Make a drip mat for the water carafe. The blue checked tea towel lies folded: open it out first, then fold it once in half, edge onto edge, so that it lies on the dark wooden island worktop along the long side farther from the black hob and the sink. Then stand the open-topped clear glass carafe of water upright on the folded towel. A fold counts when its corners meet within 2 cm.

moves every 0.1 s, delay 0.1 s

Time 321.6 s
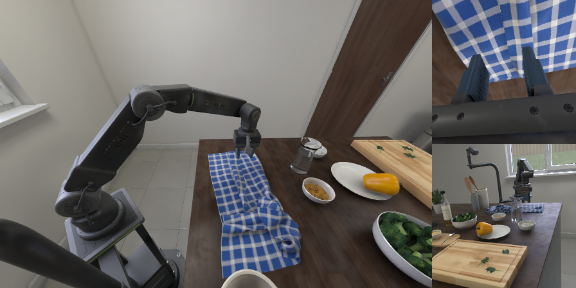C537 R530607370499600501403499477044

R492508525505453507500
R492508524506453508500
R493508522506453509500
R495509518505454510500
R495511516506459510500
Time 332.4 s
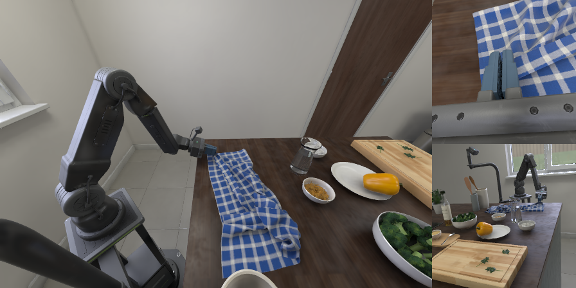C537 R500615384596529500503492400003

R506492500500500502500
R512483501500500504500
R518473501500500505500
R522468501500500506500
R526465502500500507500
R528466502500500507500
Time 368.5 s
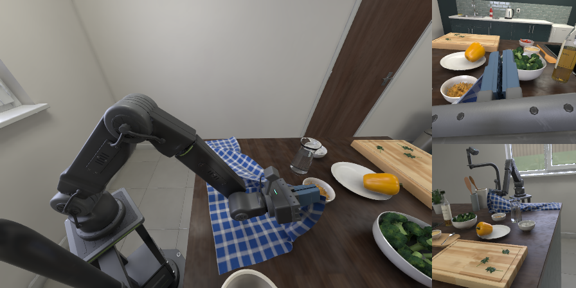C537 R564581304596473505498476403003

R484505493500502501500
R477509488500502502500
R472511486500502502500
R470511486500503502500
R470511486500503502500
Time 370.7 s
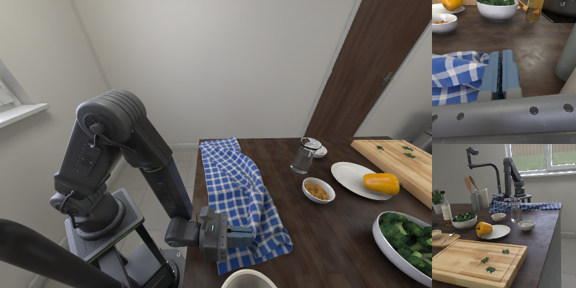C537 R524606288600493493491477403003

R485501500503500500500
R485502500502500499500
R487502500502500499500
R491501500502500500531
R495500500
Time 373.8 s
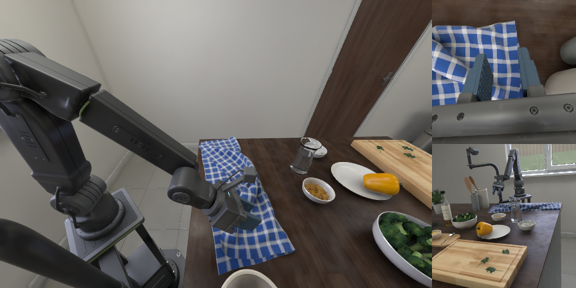C537 R527594296575566499521475405037

R522498504492489525500
R521499505492487525500
R518500505490481522500
R516501505488475519500
R516502505489471518500
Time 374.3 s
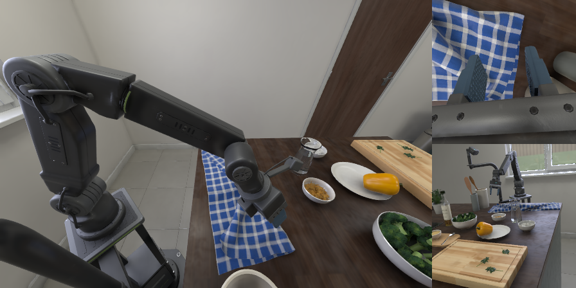C537 R538593298539592500560475424050

R516503505490470518500
R515503505492469517500
R515503505494469517500
R514502504496470516500
R512502504498473514500
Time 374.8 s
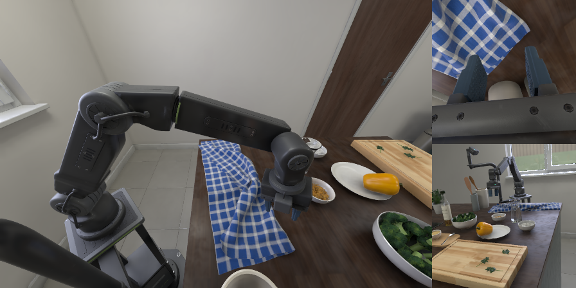C537 R546595301511599500594490466050

R507501503499483509500
hold
hold
hold
R494510497500496500510
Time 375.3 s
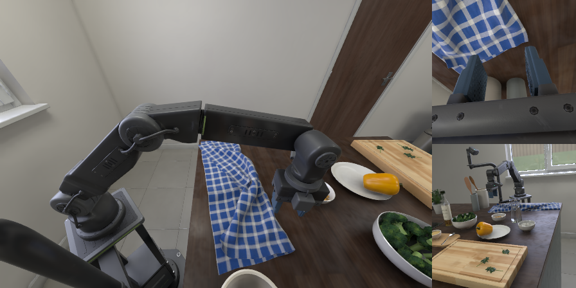C537 R548595302500600500599500487050

R487522495500491500500
R479534492500487500500
R475540491500485500500
R474541491500484500500
R477539492500485500500
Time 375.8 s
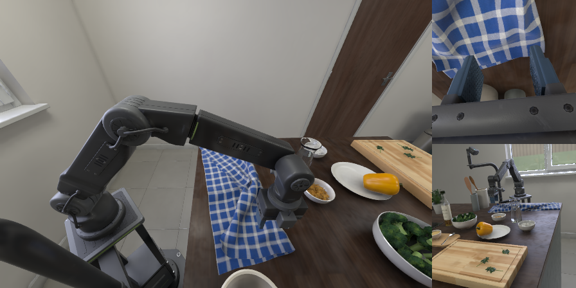C537 R536614297500600500599500512060

R484535494500490500500
R490530496500494500500
R496522499
R498515499500500500500
R495508497500502500500
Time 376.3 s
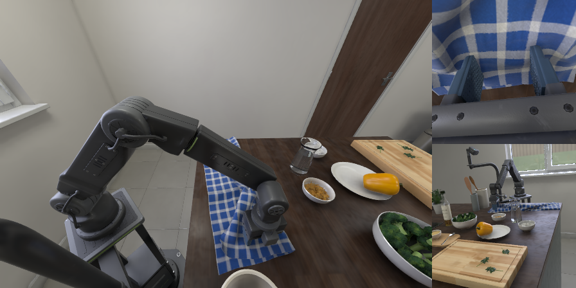C537 R533626296500600500598500520060

R489503493500503500500
R484501490500504500500
R482501488500505500500
R481501487500505500500
R480501487500505500500
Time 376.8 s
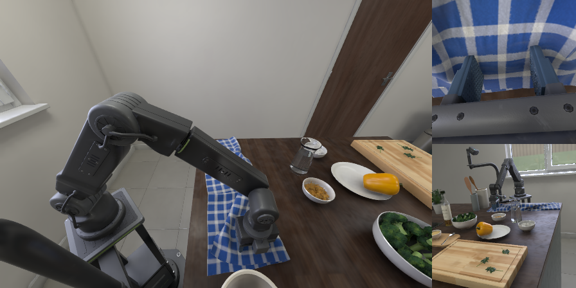C537 R525627291501600500599500513060

R480501487500505500500
R481501488500505500500
R484501490500505500500
R488501493
R493501496500502500500
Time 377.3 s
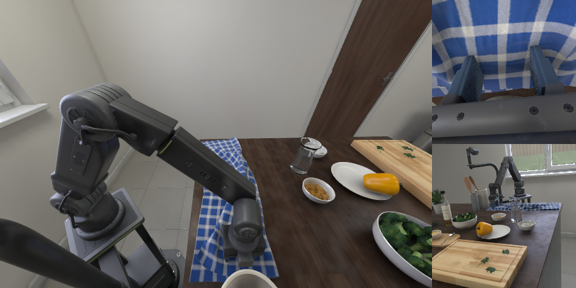C537 R517627285501600500600499505060

hold
hold
hold
R500492502
R499482507500498500500
R498475516500493500500
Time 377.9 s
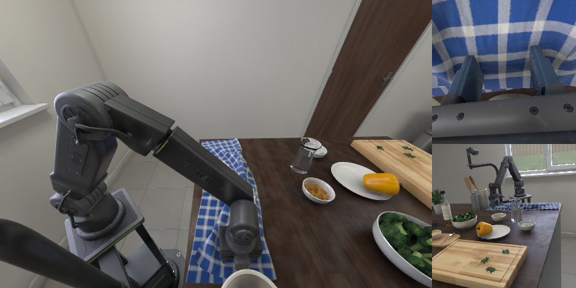C537 R516625285500600500600500504060

R495473525500487500500
R491473535500481500500
R488474543500476500500
R487475547500474500500
R487476547500473501500
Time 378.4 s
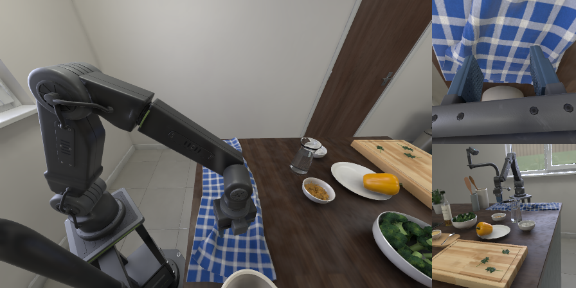C537 R511611302501600500594499534060

R487482545500471501500
R488490542500469500500
R488499537501469500500
R489505533501469500500
R489509530500469500500
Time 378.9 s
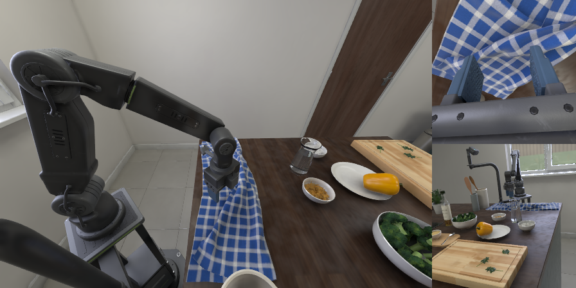C537 R505605324501600500563500578060

R490509527500470500500
R492508522500475501500
R494506517500481501500
R497503510501490500500
R499501503
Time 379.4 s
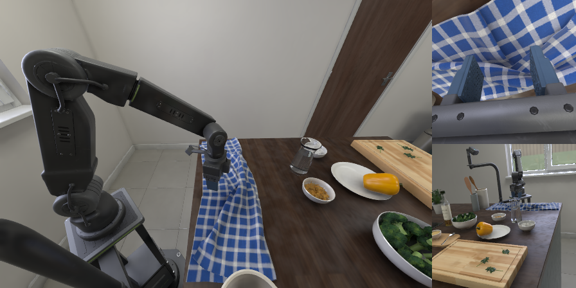C537 R500609336500600500522500598060

R500500500500500500500
hold
hold
R497508507500495500484
R494517514500488500500
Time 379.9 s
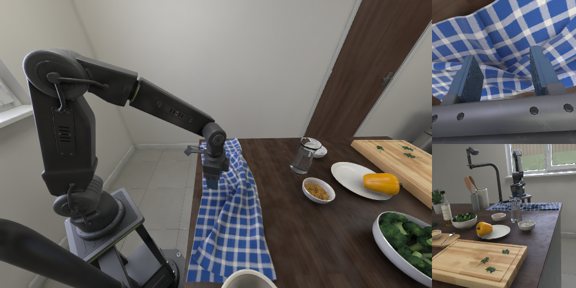C537 R500609336500600500521500598060

R492525519500483500500
R493528520500482500500
R494528515500488500500
R497524508501495500500
R499519503
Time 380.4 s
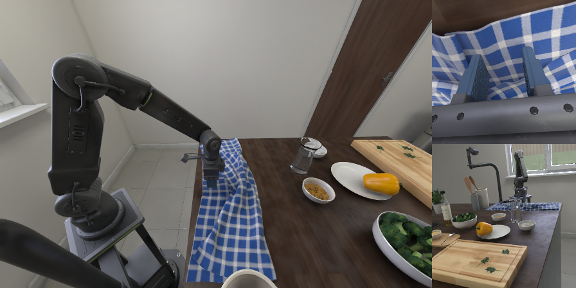C537 R497622345500600500497500600044

R499513501500500500500
R494507500
R489502500
R485501499
R486501499
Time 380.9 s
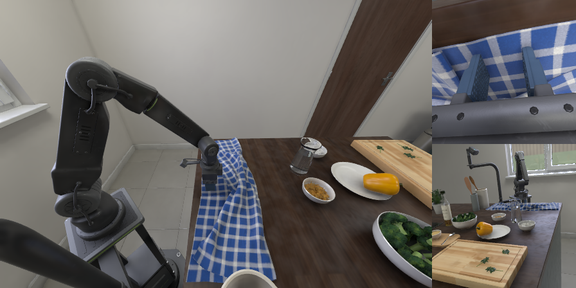C537 R494627345500600500496500600044

R491502499
hold
hold
hold
R498492501
R498482503500499500506
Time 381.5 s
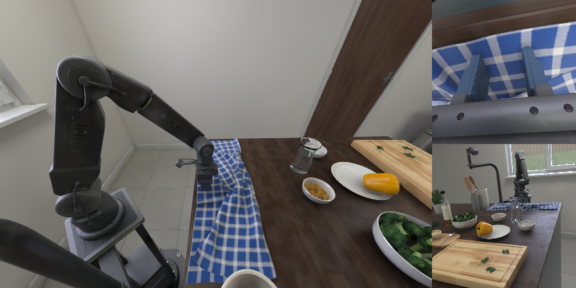C537 R491627345500600500496500600044

R500475511500494500500
R501475520500487500500
R501477532500479500500
R501481541500472500500
R501483547500468500500
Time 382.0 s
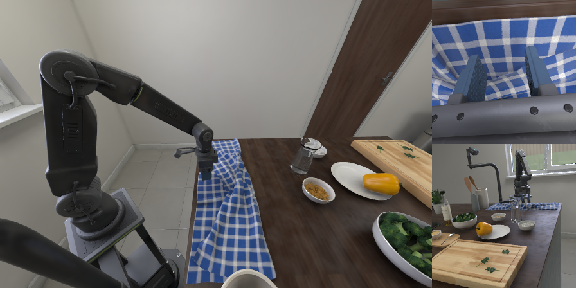C537 R491615355500600500473500596050

R501484549500468500500
R501486549500468500500
R502489547500468501500
R502495545501468501500
R501501543501468500500
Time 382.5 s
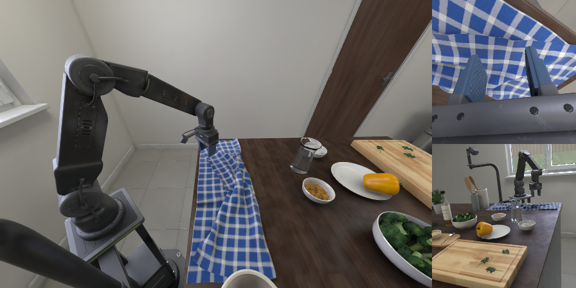C537 R491608380500600500424500565050

R501505542501467500500
R501507541500468500500
R501507537500471500500
R501506533500474500500
R502504526501479500500
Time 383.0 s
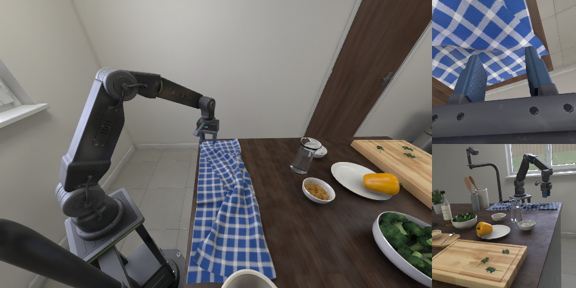C537 R491610401500600500401500515050

R501503519501485500500
R500502511501492500500
R500501504500497500500
hold
hold
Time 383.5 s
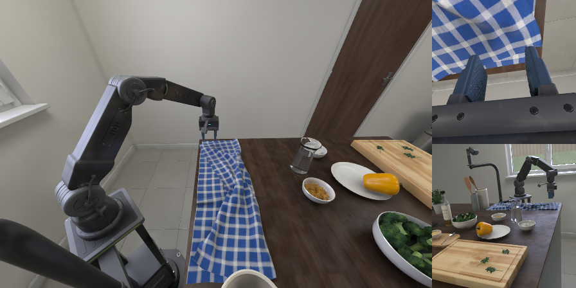C537 R491611408499600500400499496050

R498512501
R497525503
R497531503
R498529502
R498523501
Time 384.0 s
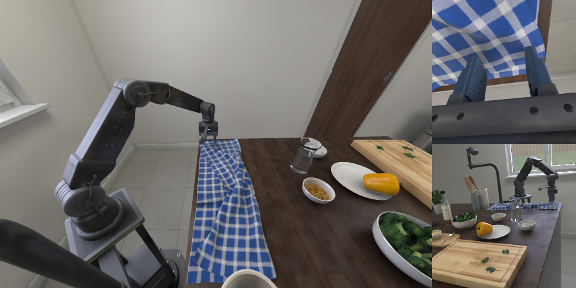C537 R490623409499600500400499496050

R499516501
R500508506
R501503512
R501502515
R500501514
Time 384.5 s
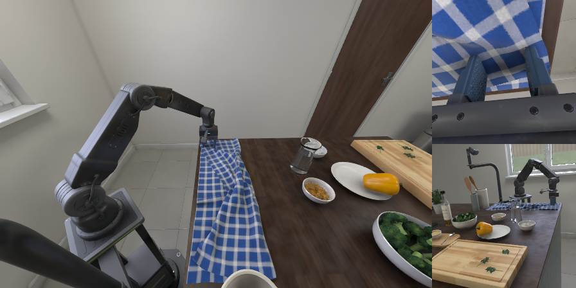C537 R490627414499600500400499496050

R500496509
R500488503
R501475500
R500468500
R500477500
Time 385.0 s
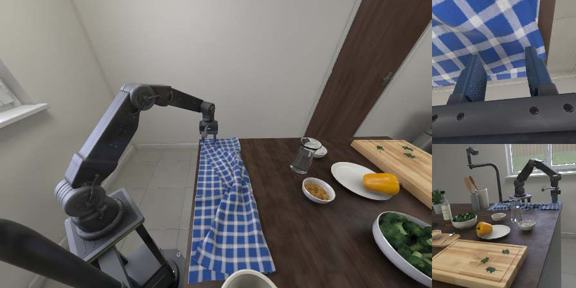C537 R490618415499600500400499496050

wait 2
R500500500
hold
R502500493500504500488
R506500479500512500500
R510499466500520500500
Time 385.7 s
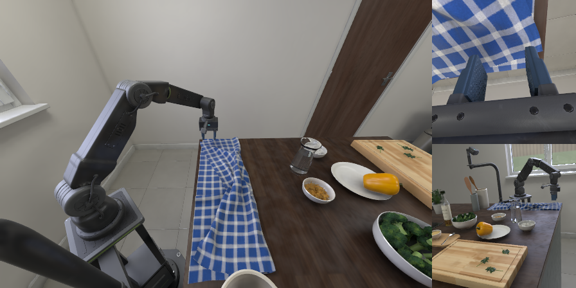C537 R492616412499600500400499503050

R512499458500525500500
R513500454500527500500
R513500452500528500500
R513500452499528500500
R513499452499528500500
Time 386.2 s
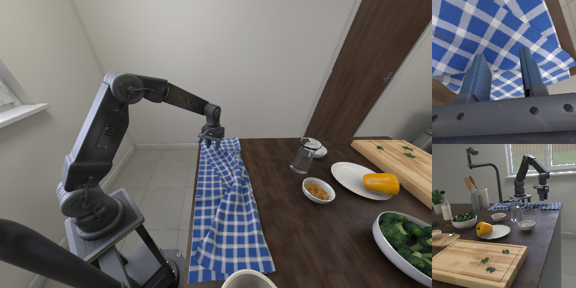C537 R498616388500600501413499550038

R513499454500527500500
R512499456500526500500
R511500461499523500500
R509500466499520500500
R508500473500516500500
